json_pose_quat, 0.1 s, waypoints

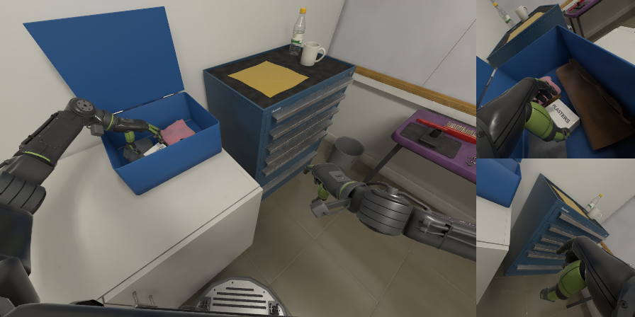R 401 -197 125, 28 8 -96, 94 16 28, 54, tips 15 -1 125, 15 94 125, 7 43 74, -10 41 66, -21 39 60. L 576 373 92, -4 -15 -99, -64 76 -9, 72, tips 15 -4 124, 21 -91 126, 4 -91 125, -13 -90 122, -27 -89 109. Base. Head 3 49. Camera 100 4 582, 66 3 -75, 5 -100 0
{"right": {"position": [0.401, -0.197, 0.125], "rotation": [0.081, 0.636, 0.758, 0.120], "gripper": 0.054, "thumb": [0.015, -0.001, 0.125], "index": [0.015, 0.094, 0.125], "middle": [0.007, 0.043, 0.074], "ring": [-0.010, 0.041, 0.066], "little": [-0.021, 0.039, 0.060]}, "left": {"position": [0.576, 0.373, 0.092], "rotation": [0.046, 0.337, -0.938, 0.064], "gripper": 0.072, "thumb": [0.015, -0.004, 0.124], "index": [0.021, -0.091, 0.126], "middle": [0.004, -0.091, 0.125], "ring": [-0.013, -0.090, 0.122], "little": [-0.027, -0.089, 0.109]}, "base": [0.000, 0.000, 0.000], "head": [0.049, 0.850]}

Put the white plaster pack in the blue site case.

{"right": {"position": [0.401, -0.198, 0.125], "index": [0.015, 0.093, 0.125], "little": [-0.020, 0.039, 0.059]}, "left": {"position": [0.587, 0.375, 0.093], "rotation": [0.032, 0.335, -0.940, 0.054], "gripper": 0.057, "thumb": [0.015, -0.012, 0.124], "index": [0.021, -0.084, 0.126], "middle": [0.004, -0.083, 0.125], "ring": [-0.013, -0.083, 0.122], "little": [-0.027, -0.087, 0.109]}, "base": [0.001, 0.000, 0.000], "head": [0.032, 0.844]}
